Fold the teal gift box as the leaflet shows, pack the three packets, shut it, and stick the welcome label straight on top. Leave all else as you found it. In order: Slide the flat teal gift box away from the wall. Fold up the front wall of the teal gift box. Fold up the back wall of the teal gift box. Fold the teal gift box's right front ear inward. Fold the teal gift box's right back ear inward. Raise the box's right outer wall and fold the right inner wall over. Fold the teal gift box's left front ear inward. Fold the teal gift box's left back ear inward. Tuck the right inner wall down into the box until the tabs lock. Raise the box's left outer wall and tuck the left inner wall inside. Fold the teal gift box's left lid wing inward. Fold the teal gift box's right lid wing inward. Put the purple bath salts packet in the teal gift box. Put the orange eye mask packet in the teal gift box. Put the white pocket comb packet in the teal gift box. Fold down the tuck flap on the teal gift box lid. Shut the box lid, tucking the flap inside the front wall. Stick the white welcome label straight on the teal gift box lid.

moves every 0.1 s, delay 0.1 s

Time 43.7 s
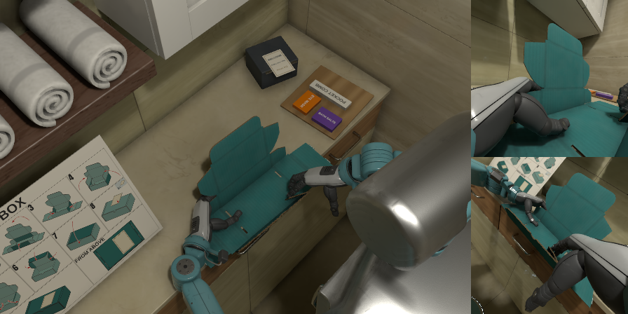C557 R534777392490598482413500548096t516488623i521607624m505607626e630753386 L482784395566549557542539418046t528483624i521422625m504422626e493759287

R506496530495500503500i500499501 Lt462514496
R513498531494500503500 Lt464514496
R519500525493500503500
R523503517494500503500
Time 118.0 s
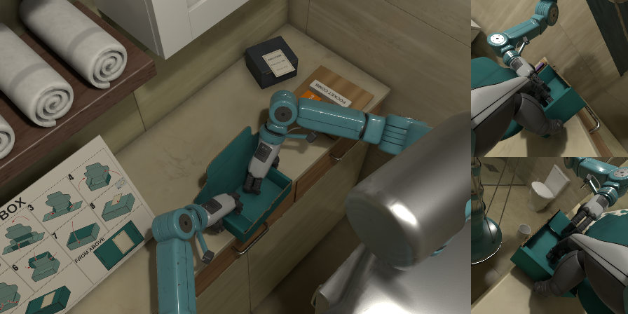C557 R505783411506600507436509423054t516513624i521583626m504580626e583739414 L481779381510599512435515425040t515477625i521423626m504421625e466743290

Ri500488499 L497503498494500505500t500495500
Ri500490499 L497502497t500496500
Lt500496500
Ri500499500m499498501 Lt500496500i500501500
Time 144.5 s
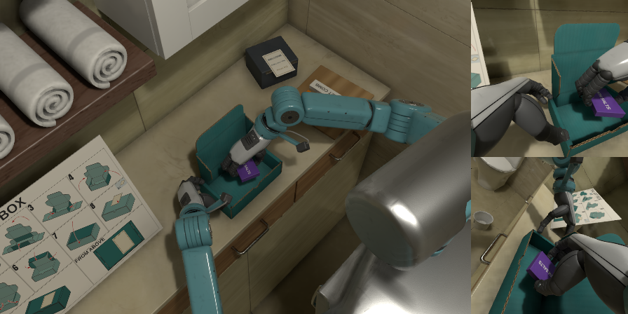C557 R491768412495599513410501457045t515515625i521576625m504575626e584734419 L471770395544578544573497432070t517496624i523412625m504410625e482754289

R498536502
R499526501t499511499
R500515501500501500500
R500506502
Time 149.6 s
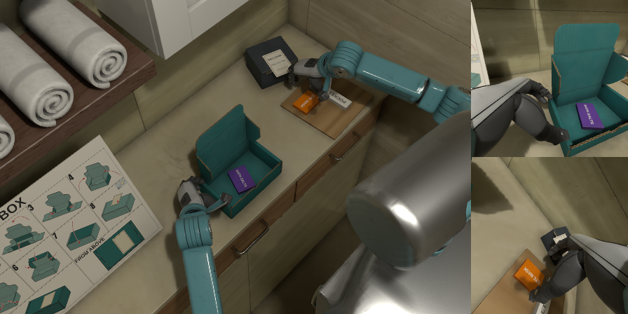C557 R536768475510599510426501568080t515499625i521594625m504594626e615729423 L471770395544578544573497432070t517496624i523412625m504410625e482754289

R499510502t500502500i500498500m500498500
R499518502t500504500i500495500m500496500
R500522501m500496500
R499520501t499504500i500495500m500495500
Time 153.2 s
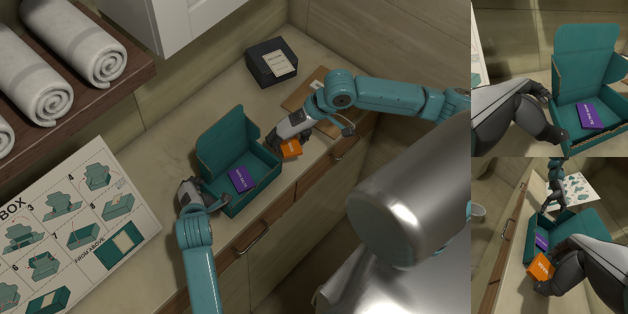C557 R519764424497599514403500474045t515514624i521573625m504574625e614729423 L471770395544578544573497432070t517496624i523412625m504410625e482754289

R461501470
R456502477
R452502487
R455509496
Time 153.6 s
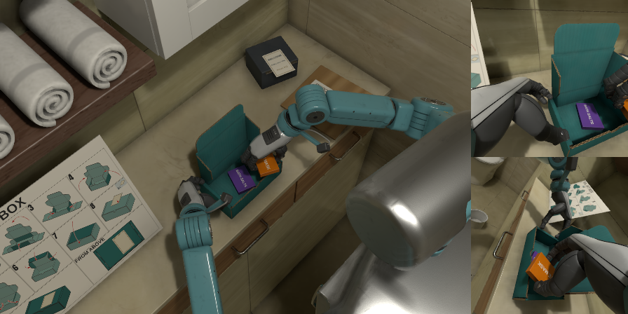C557 R502764413496599513405501469045t515514624i521573625m504574625e598734421 L471770395544578544573497432070t517496624i523412625m504410625e482754289

R464520501
R478530503
R490535503
R497531502
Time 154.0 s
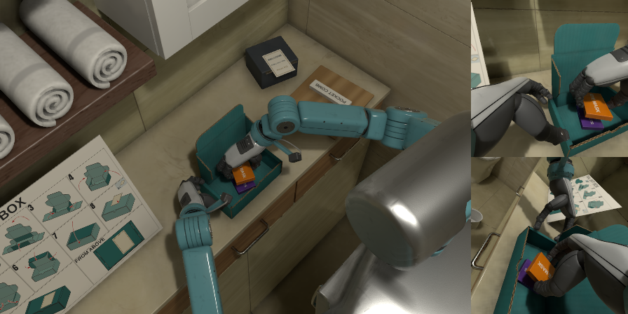C557 R489773412497599513405501469045t515514624i521573625m504574625e584736417 L471770395544578544573497432070t517496624i523412625m504410625e482754289

R500521502
R500510502
hold
hold
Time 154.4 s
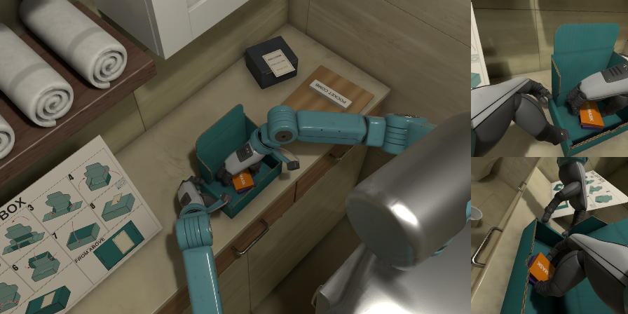C557 R489780412496599513405500469045t515513624i521573625m504573625e584739415 L471770395544578544574497432070t517496624i523412625m504410625e482754289

Rt501509499i500495499m500497499
Rt500503500i500498500m500499500
Rt500499500i500501500m500501500
Rt500499500i500501500m500501500
Rt500498500i500502500m500502500
Rt500498500i500502500m500503500
Rt500495500i500508500m500507500
Rt500495500i500509500m500509500
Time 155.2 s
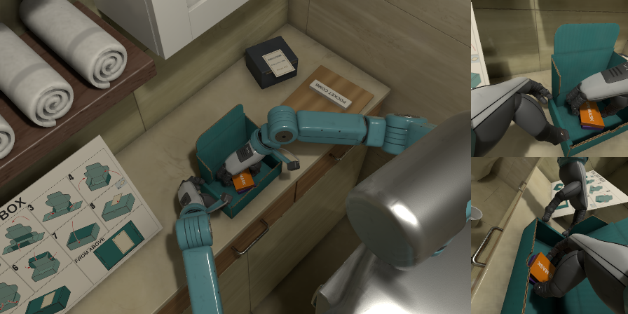C557 R489780412496599513405500469051t515510624i521576625m504577625e584739415 L471770395544578544574497432070t517496624i523412625m504410625e482754289

Rt500498500
Rt500501500
hold
R499500501
R500496501
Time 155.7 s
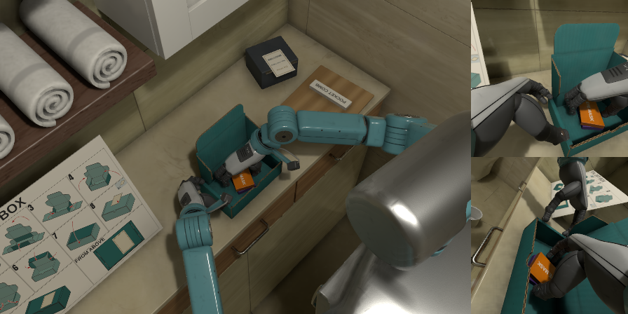C557 R489780412496599513405500469062t515508624i521585625m504585625e584739415 L471770395544578544574497432070t517496624i523412625m504410625e482754289

R502477500
R506459499500501500500
R516462497500505500500
R525476496500510500500
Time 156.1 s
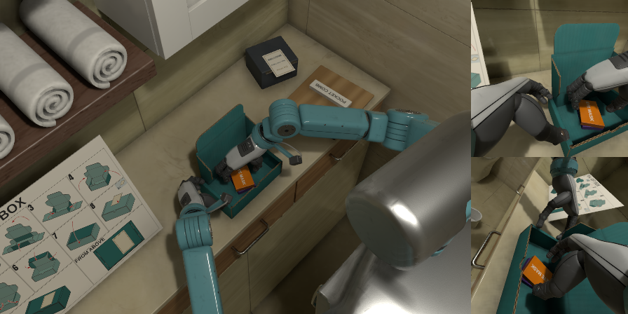C557 R491771412496599513405500470061t515509624i521585625m504585625e585736417 L471770395544578544574497432070t517496624i523412625m504410625e482754289

R527489496499515501500
R525495498499518501500
R525499502499519501500
R524500506499519501500
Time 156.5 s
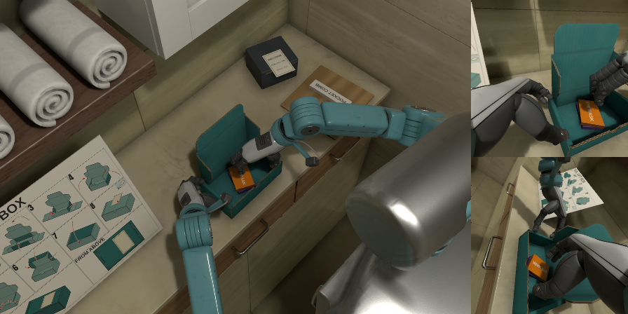C557 R501763410497599513401499489061t515509624i521585625m504585625e594737418 L471770395544578544573497432070t517496624i523412625m504410625e482754289

R523500510499519501500
R521500514499520500500
R519501517499520500500
R518501518499519501500e515500499
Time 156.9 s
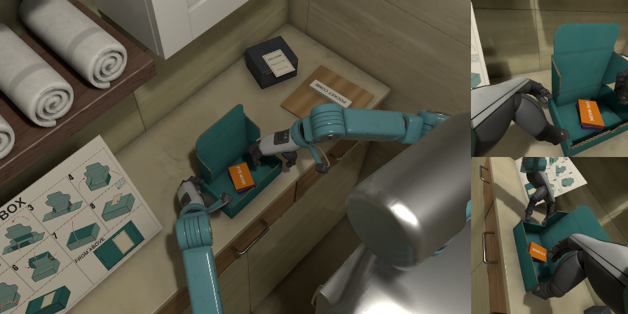C557 R513763414500599513402497521061t515509624i521585625m504585625e604740416 L471770395544578544573497432070t517496624i523412625m504410625e482754289

R518501519499519501500
R518500520499519501500
R517501520499519501500
R517501520499519501500
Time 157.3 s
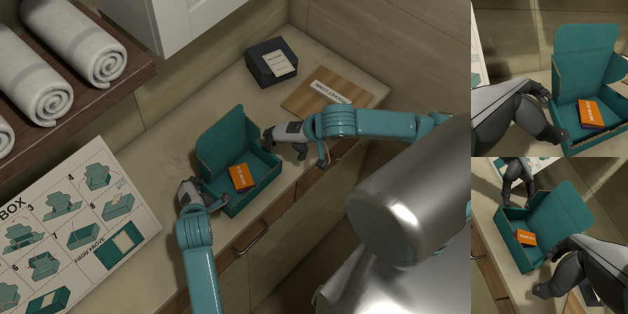C557 R520763422501599511412496548061t515509624i521585625m504585625e610740415 L471770395544578544573497432070t517496624i523412625m504410625e482754289

R517501519499519500500
R516501520500519501500
R515501521500519501500
R515502522499519501500
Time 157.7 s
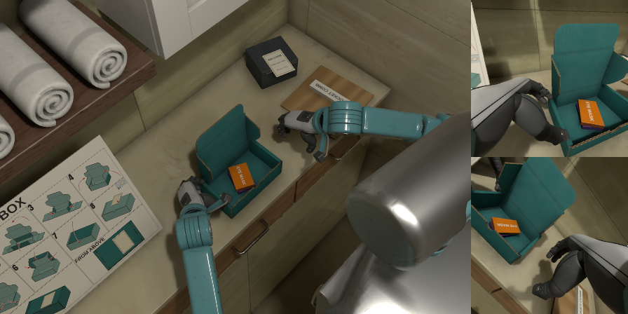C557 R527763429502600510427495568061t515509624i521585625m504585625e612740414 L471770395544578544573497432070t517496624i523412625m504410625e482754289

R514503523499520501500
R512503524499520500500
R511503524499519500500
R510503524500519501500
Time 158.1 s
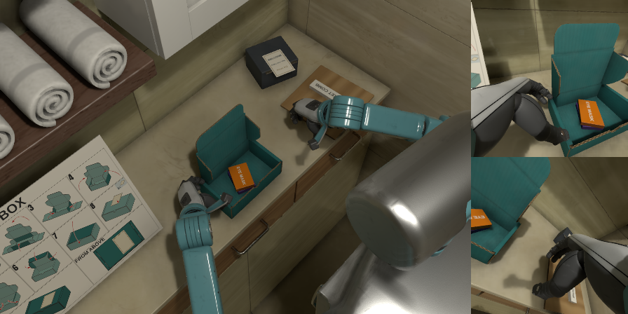C557 R533763438503600507449495586061t515509624i521585625m504585625e613741413 L471770395544578544573497432070t517496624i523412625m504410625e482754289

R510504525500519501500
R510504525499519501500
R511503525499519501500e494499502
R511504524500519501500e493498503
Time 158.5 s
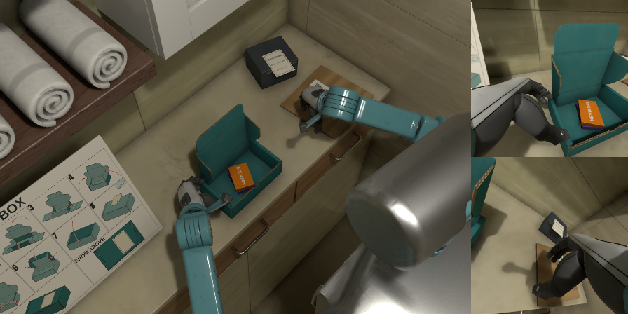C557 R538765449503600505478496598061t515509624i521585625m504585625e610742413 L471770395544578544573497432070t517496624i523412625m504410625e482754289

R511503525500519501500
R510503524499519501500
R510504524499519501500
R510504524500519501500
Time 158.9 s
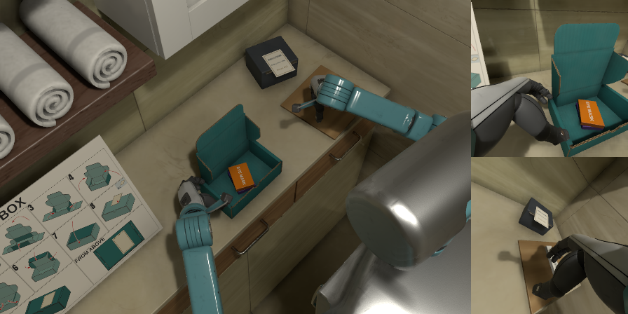C557 R542766458503600503503497600061t515509624i521585625m504585625e607742414 L471770395544578544573497432070t517496624i523412625m504410625e482754289

R511504524500519501500
R510503524499519501500
R510503524499519501500
R510504523499518501500
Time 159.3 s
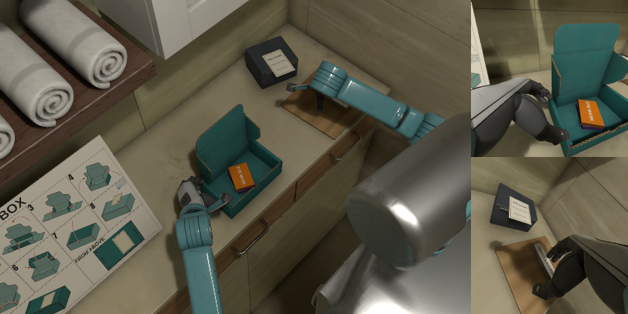C557 R546767468502600502531498595061t515509624i521585625m504585625e602741415 L471770395544578544573497432070t517496624i523412625m504410625e482754289

R510504523500518501500
R509503523500517500500
R509503522500517500500
R509503520499516501500
